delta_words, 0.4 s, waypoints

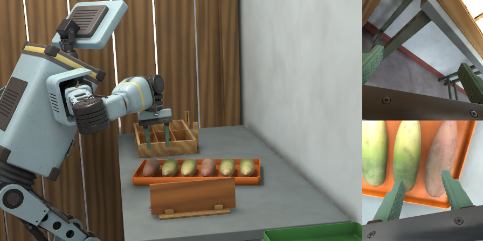R -101 478 1841, 7 98 -16, -97 3 -25, 54. L -536 591 2451, 96 27 -10, 7 -56 -83, 110. Base. Camera 585, -1 21 98, 100 5 0

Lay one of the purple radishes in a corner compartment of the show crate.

R left 34 down 20 near 46 tipaway 1 cw 21 tipleft 2 L right 0 B500500500
